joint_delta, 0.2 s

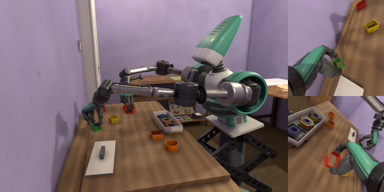R joints 123 50 -107 87 134 -67 -61, 557 -161 924, 1 1 -100, 4 100 1, 57, tips 15 10 125, 24 82 125, 7 82 125, -10 42 57, -22 42 51. L joints 109 8 -90 29 110 -61 -31, 748 56 922, 1 -1 -100, -67 74 -1, 32, tips 15 -21 124, 24 -67 126, 7 -68 125, -10 -43 56, -22 -42 51. Torso joints 157. Base. Camera 681 980 1282, -18 -95 -24, -98 19 -3

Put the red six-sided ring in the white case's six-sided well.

R509516502566483524542486t501512499i500495500m500494499r500501499l500500500 L500502500504500501502485t501489498i499505499m500506498r500500500l500500500 B500500500
